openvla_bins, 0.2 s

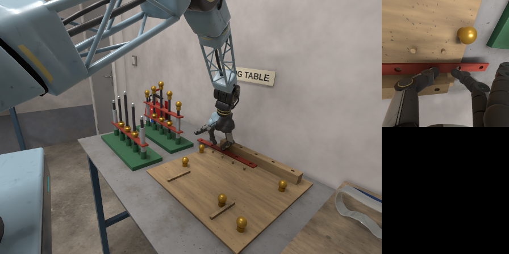R 135 80 985, -3 79 61, -69 -46 56, 27, tips 0 -26 176, 30 122 159, 0 23 178, -30 124 157. Camera 466, 4 -93 -36

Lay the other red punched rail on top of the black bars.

116 123 140 128 128 128 40 128 128 128 128 128 128 128 128 128 128 128 128
